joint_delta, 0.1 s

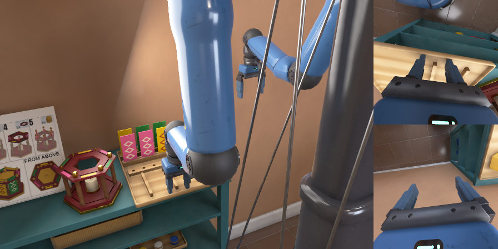R joints 6 20 87 0 -107 -6, 553 -263 1004, 0 0 -100, 0 100 0, 94. L joints -10 -18 98 -1 -71 7, 336 177 824, 14 -1 -99, 5 100 0, 50. Torso joints 832. Base. Camera -410 458 1450, 82 -36 -44, -42 -91 -5

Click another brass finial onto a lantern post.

R500499501500499500500 L500498514500486499500 B500500500
